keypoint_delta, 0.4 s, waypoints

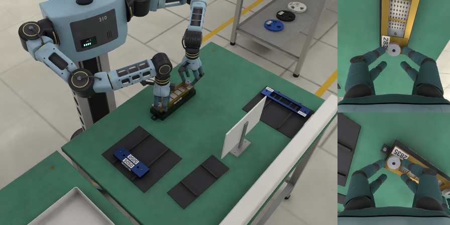R -24 1035 991, 0 100 1, 19 0 98, 32, tips 18 -25 131, 19 24 131, -19 24 131, -19 -24 131. L 103 1035 1153, 0 100 0, -81 0 59, 33, tips 19 25 131, 19 -25 131, -19 -24 131, -19 24 131. Base. Camera 1108, 0 74 67, 100 0 0

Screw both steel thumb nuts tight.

R495500517544499517454499479t500500500i500500500m500500500 L483500502497501450502501549t500500500i500500500m500499500r500500500 B500500500
